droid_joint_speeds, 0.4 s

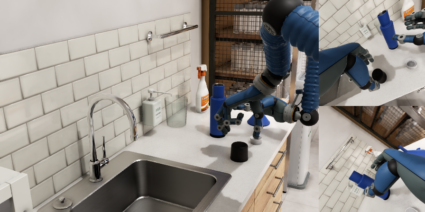R joints 114 37 -1 117 -27 92 75, 716 -458 165, 87 50 0, 50 -87 0, 101, tips 27 11 198, 37 138 200, 7 138 200, -22 140 194. L joints 121 -14 55 89 83 57 -72, 627 -221 128, 0 0 -100, -100 0 0, 100, tips 26 -12 198, 42 -138 200, 11 -138 199, -18 -64 106. Torso joints 352. Camera 174 1207 743, 48 -82 -32, -87 -50 -3

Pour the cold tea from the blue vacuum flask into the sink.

[-0.03, -0.03, 0.06, -0.05, 0.04, -0.03, -0.01, 0.34, 0.000, 0.004, 0.000, 0.000, 0.000, 0.000, 0.000, 0.000, 0.000, 0.000, 0.000, 0.000, -0.02, -0.01, -0.02, 0.00, -0.02, -0.01, 0.02, 0.34, 0.000, 0.000, 0.000, 0.000, 0.000, 0.000, 0.000, 0.000, 0.000, 0.000, 0.000, 0.000, 0.000]
